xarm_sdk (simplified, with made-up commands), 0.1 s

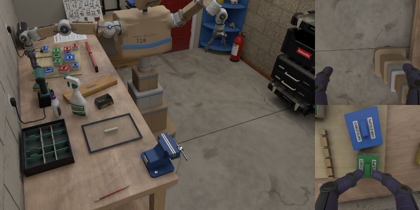R -86 -824 962, 0 0 -100, 98 -21 0, 15, tips 0 -16 146, 0 15 146. L 440 356 1148, 0 0 -100, 0 -100 0, 126, tips 0 75 146, 0 -74 147. Base. Camera 1774 -675 1965, -71 32 -63, 39 92 2
right.set_servo_cartesian([-85.6, -824.4, 962.0, 180.0, 0.0, 77.9])
right.set_gripper_position(100)
right.move_thumb(0.0, -16.0, 146.3)
right.move_index(0.0, 15.4, 146.3)
left.set_servo_cartesian([439.7, 356.2, 1147.7, -180.0, 0.1, 0.0])
left.set_gripper_position(850)
left.move_thumb(0.0, 74.5, 146.0)
left.move_index(0.0, -74.1, 146.5)
base.move(0.0, 0.0, 0.0)

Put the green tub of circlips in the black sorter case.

right.set_servo_cartesian([-85.6, -823.9, 962.3, 180.0, 0.0, 78.0])
right.move_thumb(0.0, -15.9, 146.5)
right.move_index(0.0, 14.8, 146.6)
left.set_servo_cartesian([439.8, 356.1, 1147.8, -180.0, 0.1, 0.0])
